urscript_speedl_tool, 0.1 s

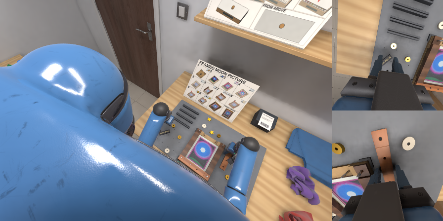R 393 828 173, 0 100 0, 79 0 -61, 44. L 9 738 356, 15 97 19, 84 -2 -55, 30. Base. Camera 862, 0 86 51, 100 0 0

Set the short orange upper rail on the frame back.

speedl(in_tool([0.001, -0.002, 0.008, 0.00, 0.00, 0.00]), a=5) # right
rq_move(136) # right
speedl(in_tool([0.000, 0.000, 0.000, 0.00, 0.00, 0.00]), a=5) # left
rq_move(174) # left
set_base([0.000, 0.000, 0.00])
